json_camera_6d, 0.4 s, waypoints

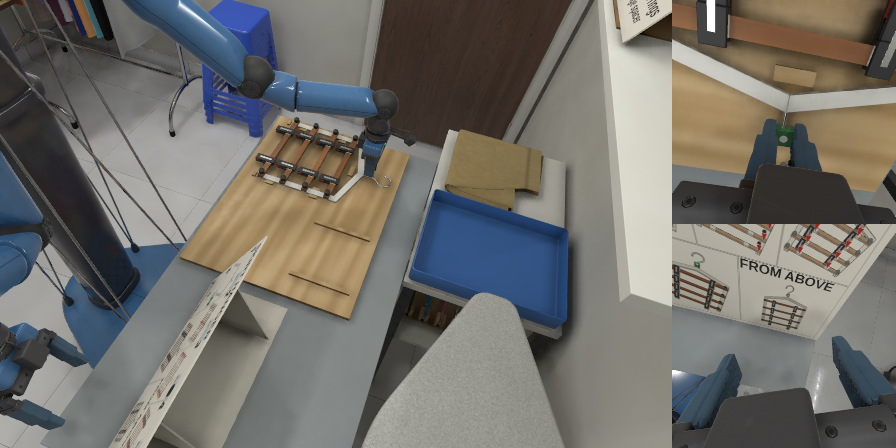R -434 265 694, 39 66 64, 7 67 -74, 94. L 99 -157 1248, -8 61 78, 34 -72 60, 17. Base. Camera 920, 8 -62 -78
{"right": {"position": [-0.434, 0.265, 0.694], "rotation": [0.918, -0.337, -0.211, 0.075, 0.669, -0.740], "gripper": 0.094}, "left": {"position": [0.099, -0.157, 1.248], "rotation": [-0.937, -0.317, 0.147, 0.339, -0.722, 0.603], "gripper": 0.017}, "base": [0.000, 0.000, 0.000]}

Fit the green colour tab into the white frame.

{"right": {"position": [-0.434, 0.265, 0.694], "rotation": [0.917, -0.341, -0.208, 0.080, 0.668, -0.740], "gripper": 0.094}, "left": {"position": [0.098, -0.145, 1.262], "rotation": [-0.937, -0.316, 0.149, 0.339, -0.723, 0.602], "gripper": 0.000}, "base": [0.000, 0.000, 0.000]}
